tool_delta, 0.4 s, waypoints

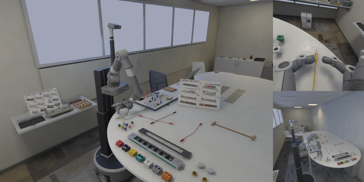R -187 761 1407, -69 65 -33, -53 -13 84, 20, tips 0 -23 158, 30 125 157, 0 20 160, -30 123 158. Base. Camera 798, -1 35 94, 100 2 0

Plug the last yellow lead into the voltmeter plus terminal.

R489495525500500500501t500499500i500500500m500501500r500502498 B500500500
